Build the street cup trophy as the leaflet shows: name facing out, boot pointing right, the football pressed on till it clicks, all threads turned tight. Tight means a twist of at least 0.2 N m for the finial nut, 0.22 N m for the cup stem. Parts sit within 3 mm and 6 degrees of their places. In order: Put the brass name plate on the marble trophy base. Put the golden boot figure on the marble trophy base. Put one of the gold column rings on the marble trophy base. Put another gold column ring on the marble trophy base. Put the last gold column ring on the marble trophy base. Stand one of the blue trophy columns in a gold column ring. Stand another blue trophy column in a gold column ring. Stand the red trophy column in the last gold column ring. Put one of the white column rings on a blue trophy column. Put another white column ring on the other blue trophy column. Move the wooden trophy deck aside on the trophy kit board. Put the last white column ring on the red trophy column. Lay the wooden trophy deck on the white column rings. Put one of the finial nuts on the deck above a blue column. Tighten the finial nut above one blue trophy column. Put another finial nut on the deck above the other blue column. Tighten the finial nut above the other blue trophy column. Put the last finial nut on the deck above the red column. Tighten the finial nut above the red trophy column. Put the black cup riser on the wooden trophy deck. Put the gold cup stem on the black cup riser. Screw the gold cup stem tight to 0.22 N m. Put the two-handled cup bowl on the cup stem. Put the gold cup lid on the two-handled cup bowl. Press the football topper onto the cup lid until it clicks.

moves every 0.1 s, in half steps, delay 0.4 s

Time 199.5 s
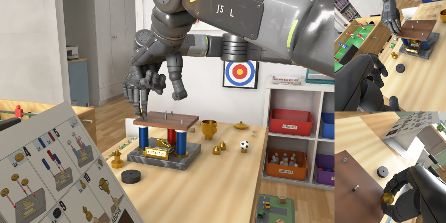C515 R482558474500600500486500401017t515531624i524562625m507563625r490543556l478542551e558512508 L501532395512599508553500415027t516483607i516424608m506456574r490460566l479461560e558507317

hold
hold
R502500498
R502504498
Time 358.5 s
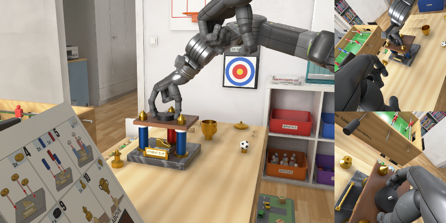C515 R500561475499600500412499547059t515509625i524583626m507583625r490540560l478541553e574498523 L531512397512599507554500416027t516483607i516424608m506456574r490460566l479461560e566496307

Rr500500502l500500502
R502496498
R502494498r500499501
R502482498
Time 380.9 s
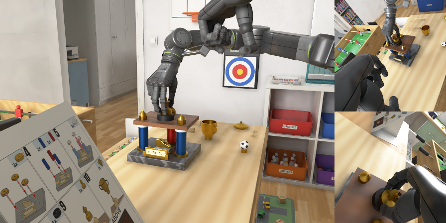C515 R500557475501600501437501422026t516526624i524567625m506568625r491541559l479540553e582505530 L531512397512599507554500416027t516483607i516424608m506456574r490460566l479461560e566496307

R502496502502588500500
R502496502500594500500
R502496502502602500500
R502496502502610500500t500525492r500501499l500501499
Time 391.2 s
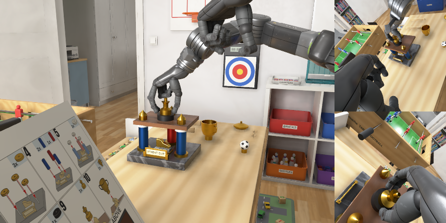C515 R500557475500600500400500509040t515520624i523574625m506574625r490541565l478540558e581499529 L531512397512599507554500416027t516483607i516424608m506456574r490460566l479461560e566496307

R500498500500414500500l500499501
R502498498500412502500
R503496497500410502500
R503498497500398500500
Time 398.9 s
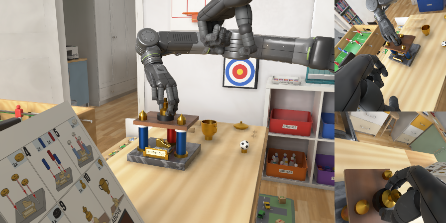C515 R500557475500600499565499424039t515520624i524574625m507574625r490540566l479539559e556510504 L531512397512599507554500416027t516483607i516424608m506456574r490460566l479461560e566496307

hold
R500498498502504502500t500502500i500499500m500498500
R500498498500506502500t500505500i500496500m500495500
R502498500500508502500
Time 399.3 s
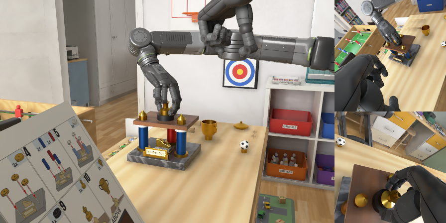C515 R500557476500600500568500426039t515520624i524574625m507574625r490540566l479539559e555510502 L531512397512599507554500416027t516483607i516424608m506456574r490460566l479461560e566495307

R502498500500508500500t500505500i500496500m500495500
R502498498500510500500t500499500i500496500m500496500
R502498498500516500500i500496500m499500500
R502498498500550500500t501505499i499499500m499498499e529498545
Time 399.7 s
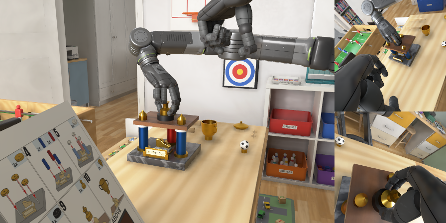C515 R500557475500600500566500425033t515523624i524571625m507571625r490540566l479539559e556510503 L531512397512599507554500416027t516483607i516424608m506456574r490460566l479461560e566496307

R502498500500586500500t502514497i499496499m499495498r500500498l500500498
R502498502500610502500t502520495i498492498m500491497r500500497
R502496500500616502500t503520495i499490497m500491497l500500497e584492592
R502496498500618502500m500490497r500500497
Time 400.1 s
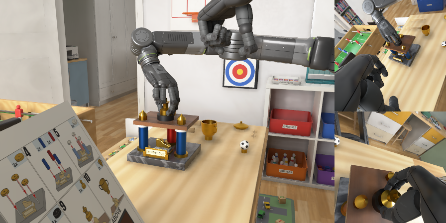C515 R500557475500600500559500419031t514522624i524568625m506569626r490540566l479539559e558510507 L531512397512599507554500416027t516483607i516424608m506456574r490460566l479461560e566496307

R502496498500616502500i499489497r500500497l501501498
R502496498498606502500r500500497l501501498e567474548
R502496498498598502500r500500497l501501498
R502496498500590502500
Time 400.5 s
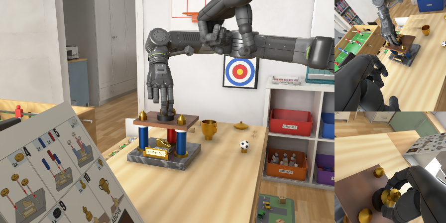C515 R500557476500600501491501400026t513527624i524568625m506568625r490540563l479539557e573509525 L531512397512599507554500416027t516483607i516424608m506456574r490460566l479461560e566496307

R500496498500588502500t504516496i498491498m500492497r500501497l500500498
R500496498500586502500t504512497i498493498m500494498l500500498
R500496498500590500500
R500496498500594500500r499501498l500501498
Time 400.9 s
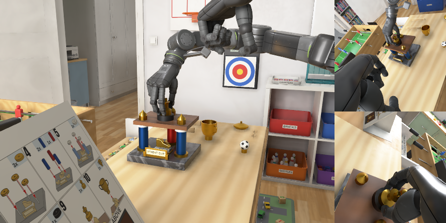C515 R500557476500600500430500429026t513526624i525568625m506567625r490540560l479541554e584504532 L531512397512599507554500416027t516483607i516424608m506456574r490460566l479461560e566496307

R500496498500600500500t502515496i498492498m500493498
R500496498500606502500t503518495i498491498r499501499
R500496498500608502500t504520495i498490498m500492497r500502499
R500496498502596502500
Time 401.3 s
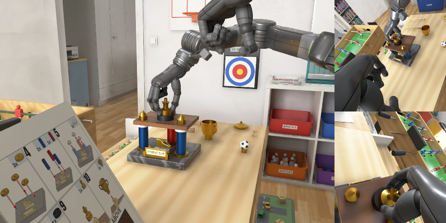C515 R500557476500600500401500487027t515526624i524568625m506567625r490541557l479541552e583500530 L531512397512599507554500416027t516483607i516424608m506456574r490460566l479461560e566496307

R500496500502582500500
R500496500500574498500e452486447
R500496500500574498500
R502496500500574500500t509520494
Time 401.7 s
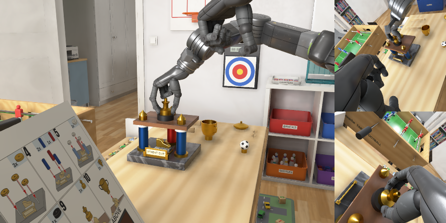C515 R500557476499600500411499546026t513526624i523567625m506567625r490542556l478542551e574496522 L531512397512599507554500416027t516483607i516424608m506456574r490460566l479461560e566496307

R502496500500576500500e457498443
R502496500500574500500t512520494
R500496500500564498500
R500496500498540498500
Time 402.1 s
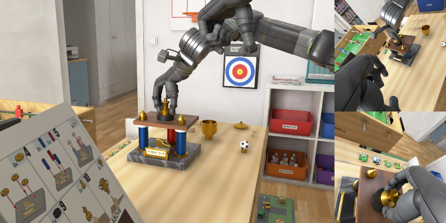C515 R500557476499600500448499586025t509526624i523566625m507566625r490543556l478542551e565494512 L531512397512599507554500416027t516483607i516424608m506456574r490460566l479461560e566496307

R500496500498518500500t514521495
hold
Rt516521494m499492497
Rt514518496i499494498m499493498
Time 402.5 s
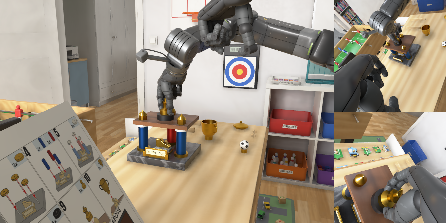C515 R500557476499600501483499599025t508526623i524566625m507567625r490543556l478542551e559495504 L531512397512599507554500416027t516483607i516424608m506456574r490460566l479461560e566496307

Rt506507499i499497499m500497499
Rt500499500i500501500m501500500
Rt500499500m500501500
Rt501499500i500502500m500502500
R502496498t502499500i500503500m500503500
Rt502496500i500505500m500505500
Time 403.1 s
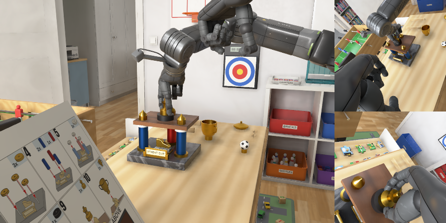C515 R500557476499600501487499599027t507525624i524567625m507567625r490543556l478542551e559495504 L531512397512599507554500416027t516483607i516424608m506456574r490460566l479461560e566496307

Rt505492500i500508500m500508500r500499502l500499501
Rt507493500r500498506l500498505
Rt506496500r500498505l500499504
Rt503500500r500497505l501499506
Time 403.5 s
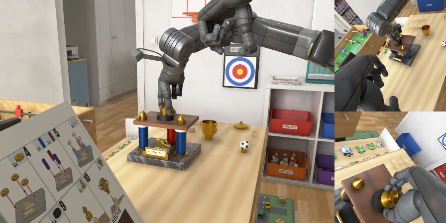C515 R500557476499600500487499599031t507523624i524569625m507569625r490543556l478542551e559495504 L531512397512599507554500416027t516483607i516424608m506456574r490460566l479461560e566496307

Rr500499505
Rl501499504
Rt501500500r500501503l500500502
R502494500
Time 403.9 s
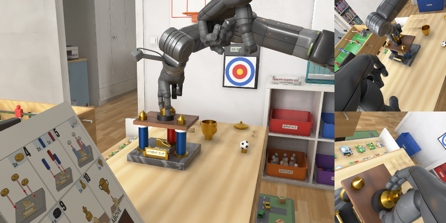C515 R500557476499600500488500599045t514516624i524576625m507577625r490540561l478540555e559495504 L531512397512599507554500416027t516483607i516424608m506456574r490460566l479461560e566496307

R502474500
R502450498
R504436501500498500500e512456492
R507432504500494500500e519446496
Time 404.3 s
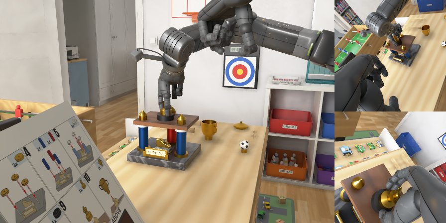C515 R500557476499600500488500599045t515516624i524576625m507577625r490540566l479539559e559495504 L531512397512599507554500416027t516483607i516424608m506456574r490460566l479461560e566496307

R516448512500486500500
R526468520500476500500
R534492530500468500500
R537500537500462500500
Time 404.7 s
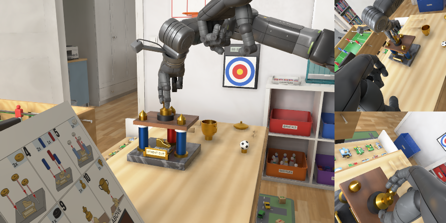C515 R500547476499600500486500599045t515516624i524576625m507577625r490540566l479539559e562488504 L531512397512599507554500416027t516483607i516424608m506456574r490460566l479461560e566496307

R541510538500460500500
R541516538500460500500
R541522536500460500500
R539524535500460500500
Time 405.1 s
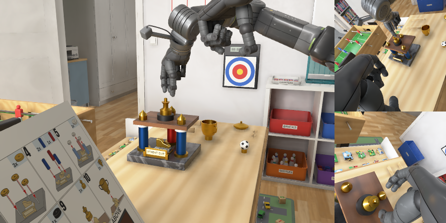C515 R505543481499600500467500594045t515516624i524576625m507577625r490540566l479539559e569486513 L531512397512599507554500416027t516483607i516424608m506456574r490460566l479461560e566496307

R539524535500460500500
R541526536500458500500
R541528536502458500500
R541530536502460500500
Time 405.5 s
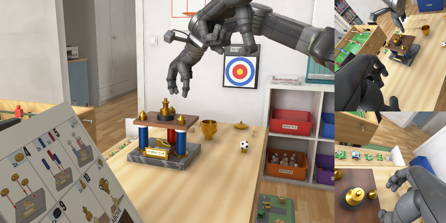C515 R512547488499600500446500584045t515516624i524576625m507577625r490540566l479539559e581491526 L531512397512599507554500416027t516483607i516424608m506456574r490460566l479461560e566496307

R541532536500460500500
R541532536500460500500
R541534536500460500500
R541534536500460500500
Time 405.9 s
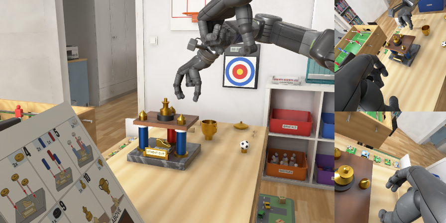C515 R521553496499600501422499563045t515516624i524576625m507577625r490540566l479539559e595501537 L531512397512599507554500416027t516483607i516424608m506456574r490460566l479461560e566496307

R541536538500458500500
R539536535500458500500
R539538535500460500500
R539538535500462500500e577556494
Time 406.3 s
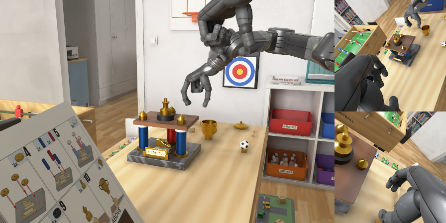C515 R527559502499600500410499543045t515516624i524576625m507577625r490540566l479539559e613513544 L531512397512599507554500416027t516483607i516424608m506456574r490460566l479461560e566496307

R532534530502468500500e565548494
R524530520502474500500
R514518509
R507508504500494500500
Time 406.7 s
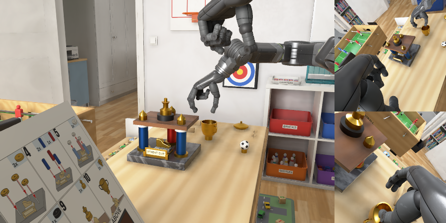C515 R535567509500600500401500517045t515516624i524576625m507577625r490540566l479539559e630523545 L531512397512599507554500416027t516483607i516424608m506456574r490460566l479461560e566496307

hold
hold
hold
Rt500495500i500506500m499505500
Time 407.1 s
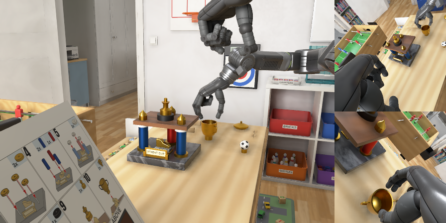C515 R539572513499600501400499503045t515516624i524576625m507577625r490540566l479539559e636528544 L531512397512599507554500416027t516483607i516424608m506456574r490460566l479461560e566496307

Rt500490500i500511500m499511500
Rt500489500i500512500m500512500
Rm500508500
R502498498
hold
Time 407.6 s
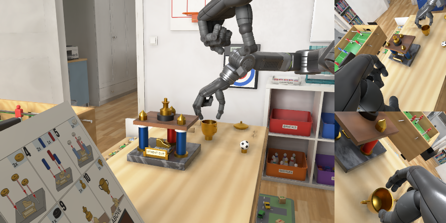C515 R539573513499600500400499502050t515514624i524579625m506579625r490540566l479539559e636528544 L531512397512599507554500416027t516483607i516424608m506456574r490460566l479461560e566496307

hold
hold
hold
hold
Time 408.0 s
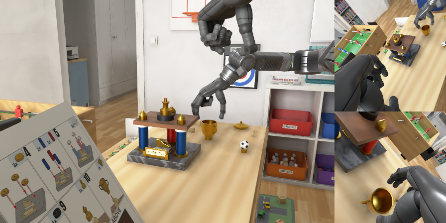C515 R539573513499600500400499502069t515505624i524589625m506589625r490540566l479539559e636528544 L531512397512599507554500416027t516483607i516424608m506456574r490460566l479461560e566496307

R500516498500500498500
R498532498
R500536498498500498500
R500524498e496490501
R502512498e500488502
Re502490502
hold
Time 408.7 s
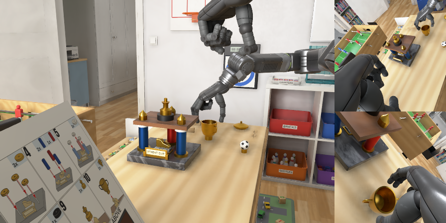C515 R538578513501600500400501502069t515505624i524589625m506589625r490540566l479539559e635527544 L531512397512599507554500416027t516483607i516424608m506456574r490460566l479461560e566496307

hold
hold
hold
Rt500505500i500496500m500497500
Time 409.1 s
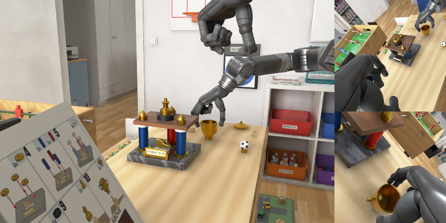C515 R539580513501600500400501502069t515505624i524589625m506589625r490540566l479539559e635525544 L531512397512599507554500416027t516483607i516424608m506456574r490460566l479461560e566496307

Rt500508500i500494500m500495500
Ri500494500m500495500
Rt500506500i500494500m500495500
Rt500505500i500494500m500495500
Ri500495500m500495500
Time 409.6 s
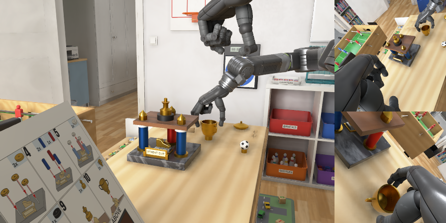C515 R539579513501600499400501502060t515510624i524585625m506586625r490540566l479539559e635525544 L531512397512599507554500416027t516483607i516424608m506456574r490460566l479461560e566496307

Rt500499500i500500501m500495500
Ri500501500m500495500
Rt500504500i499498500m500499500
Rt501515499i499493499m500496499r500500498l500500498
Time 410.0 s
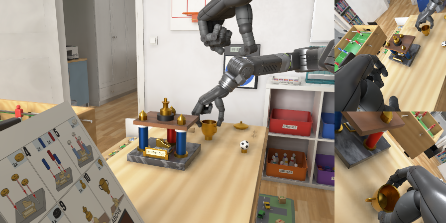C515 R539579513501600499400501502052t515513624i524580625m506580625r490540566l479539559e635525544 L531512397512599507554500416027t516483607i516424608m506456574r490460566l479461560e566496307

Rt501523497i499489499m500493498r500500497
Rt501523497i499489499m500491498l501500497
R500496498t501522496i499487498m500489497r500500497
R500492498t502522496r500500497l501501498
R500486498l500500498
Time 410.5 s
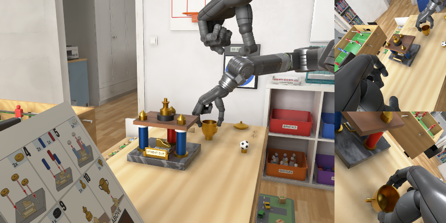C515 R539579513501600499400501502050t515514624i524580625m506579625r490540565l479540558e635525544 L531512397512599507554500416027t516483607i516424608m506456574r490460566l479461560e566496307

R497468493502498500500r500500497l500500498
R492448488500494500500
R475426472500486500500r500501497l500501498
R460414458500478500500
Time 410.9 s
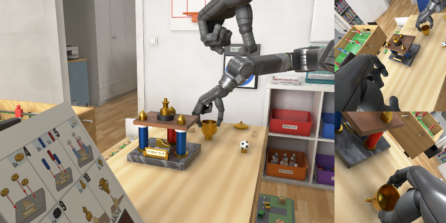C515 R538579513501600500400501502049t515515624i524579625m506579625r490540561l479540555e635525544 L531512397512599507554500416027t516483607i516424608m506456574r490460566l479461560e566496307

R445410445502472500500
R440410440500470500500r499501499l500501498
R437412435500468500500e410442490
R437414435500468500500e414438483
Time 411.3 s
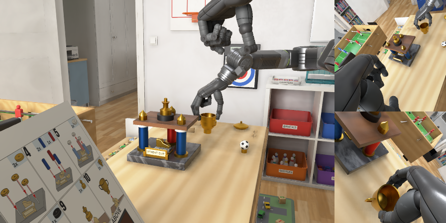C515 R536569510501600500400501496049t515515624i524579625m506579625r491541558l479540553e629522545 L531512397512599507554500416027t516483607i516424608m506456574r490460566l479461560e566496307

R437416433500466502500r500501499e413432475
R435420432500466502500
R433422432500466502500
R433424432500466500500
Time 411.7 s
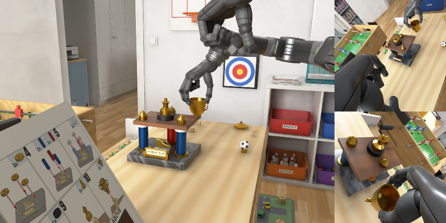C515 R522550497501600500404501473049t515515624i524579625m506579625r490542557l478542551e612512544 L531512397512599507554500416027t516483607i516424608m506456574r490460566l479461560e566495307

R437432435500466500500
R443444440500470502500
R462474457500480502500
R481498475500488502500
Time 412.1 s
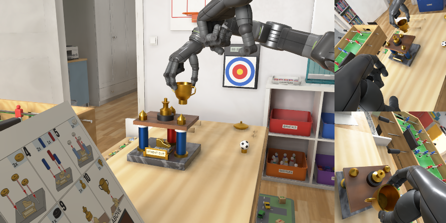C515 R510537486501600500411501454049t515515624i524579625m506579625r490542556l478542551e595499537 L531512397512599507554500416027t516483607i516424608m506456574r490460566l479461560e566496307

R494508490
R498502498
hold
hold
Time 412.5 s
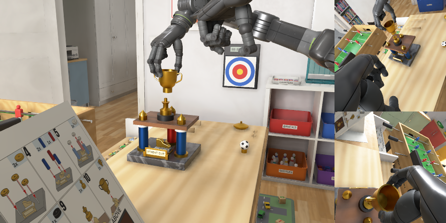C515 R500529475500600500421501439049t515515624i524579625m506579625r490542556l478542551e584495530 L531512397512599507554500416027t516483607i516424608m506456574r490460566l479461560e566496307

hold
R502506500498502498500e500494498
R504514501499504496500e500500500
R504514501e498502500
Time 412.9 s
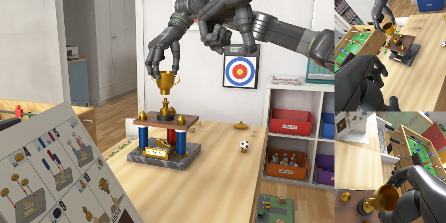C515 R499530475500600500421500438049t515515624i524579625m506579625r490542556l478542551e584495529 L531512397512599507554500416027t516483607i516424608m506456574r490460566l479461560e566496307

R504510499e498502500
R502506498
R502504498
R500502498
R502502498
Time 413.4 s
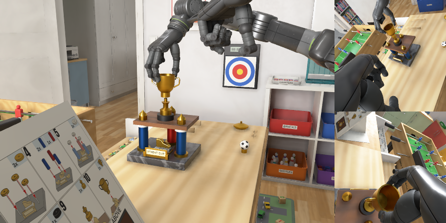C515 R500533476502600500420501440049t515515624i524579625m506579625r490542556l478542551e584495530 L531512397512599507554500416027t516483607i516424608m506456574r490460566l479461560e566496307

R502500498
hold
hold
hold
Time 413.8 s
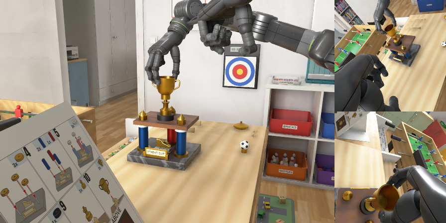C515 R500534476502600500420501440049t515515624i524579625m506579625r490542556l478542551e584496530 L531512397512599507554500416027t516483607i516424608m506456574r490460566l479461560e566496307

R502504498
R503510497
R503510497
hold
hold
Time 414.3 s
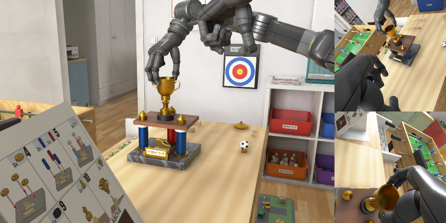C515 R500535476502600500420501440049t515515624i524579625m506579625r490542556l478542551e584496530 L531512397512599507554500416027t516483607i516424608m506456574r490460566l479461560e566496307

Rt502517497i499491499m500492499
Rt501506500i500497500m500497500
Rt500499500i500501500m500501500
Rt500499500i500501500m500501500
Rt500499500i500502500m500502500
Rt500498500i500502500m500502500
Rt500494500i500506500m500506500r500499501l500499501
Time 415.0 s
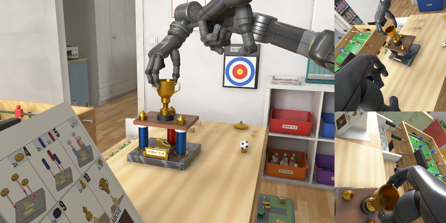C515 R500536475502600500420501440052t515513625i524580625m506580625r490542556l478542551e584496530 L531512397512599507554500416027t516483607i516424608m506456574r490460566l479461560e566496307

Rt500491500i500508500m500508500r500497503l501498503
Rt500493500i500506500r500499506l500498505
Rr500499505
hold
Rr500500502l501500502
R502496498r500500502
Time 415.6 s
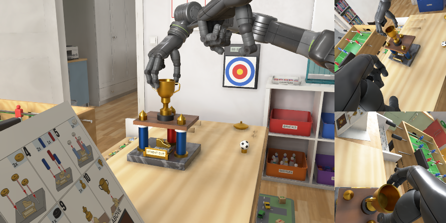C515 R500536476502600500420501440066t514506625i524588625m506587625r490540558l479540553e584496530 L531512397512599507554500416027t516483607i516424608m506456574r490460566l479461560e566496307

Rr500500502l501500502
Rr500500502l500500502
R502494498r500500502
R502490498l500500502
R502470498
R504452499
